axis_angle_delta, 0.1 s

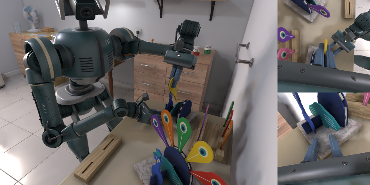R 417 119 34, 39 83 -40, 90 -43 0, 28. L 476 92 223, 4 -42 -91, -100 -9 0, 3. Base. Camera 797 -423 506, -61 63 -47, 71 70 1

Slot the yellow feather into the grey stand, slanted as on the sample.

right position: 0.0 -0.1 -0.9; rotation: -0.82 0.58 -0.01 1.6
left position: 1.0 0.2 -0.2; rotation: -0.64 0.00 0.77 0.2; gripper: 0.0
base: 0.0 0.0 0.0
